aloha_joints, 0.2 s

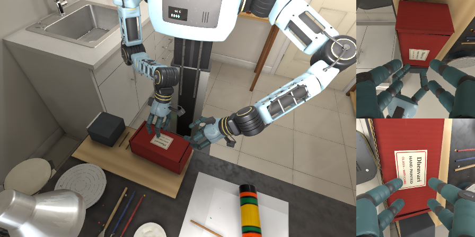R joints 0 5 -43 113 -13 -99 54, 373 -53 150, 31 -8 -95, 92 -22 32, 36, tips 18 -26 131, 19 26 131, -19 27 131, -19 -26 131. L joints 65 54 -96 102 116 -45 -166, 400 87 196, -12 -70 -71, 99 -17 0, 40, tips 19 28 131, 19 -28 131, -19 -28 131, -19 28 131. Torso joints 820. Base. Camera 827 102 785, -64 -11 -76, -21 98 4
[1.130, 0.947, -1.676, 1.774, 2.032, -0.780, -2.890, 0.36, 0.019, 0.028, 0.131, 0.019, -0.028, 0.131, -0.019, -0.028, 0.131, -0.019, 0.028, 0.131, -0.007, 0.086, -0.747, 1.980, -0.222, -1.736, 0.939, 0.32, 0.018, -0.026, 0.131, 0.019, 0.026, 0.131, -0.019, 0.027, 0.131, -0.019, -0.026, 0.131, 0.820, 0.000, 0.000, 0.000]

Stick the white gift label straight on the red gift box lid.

[1.130, 0.949, -1.676, 1.777, 2.031, -0.779, -2.890, 0.36, 0.019, 0.028, 0.131, 0.019, -0.028, 0.131, -0.019, -0.028, 0.131, -0.019, 0.028, 0.131, -0.005, 0.085, -0.738, 1.882, -0.202, -1.642, 0.953, 0.33, 0.018, -0.026, 0.131, 0.019, 0.026, 0.131, -0.019, 0.027, 0.131, -0.019, -0.026, 0.132, 0.820, 0.000, 0.000, 0.000]
